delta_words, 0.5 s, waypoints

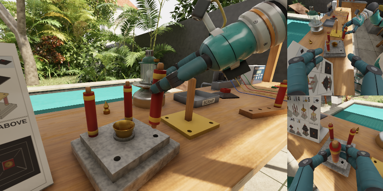R 31 50 244, -78 54 31, 35 -2 93, 16, tips 0 -17 145, 12 15 146, -12 17 146. L -235 -56 126, 66 53 54, 63 1 -78, 63, tips 0 41 145, 12 -40 147, -12 -39 146. Base. Head -14 16. Camera 1084, 0 28 96, 100 0 0

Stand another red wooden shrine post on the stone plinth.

R left 74 down 20 near 40 ccw 12 close 15t500521490i500484493m500482493 L right 0t500500500i500500500m500500500 B500500500 E500500
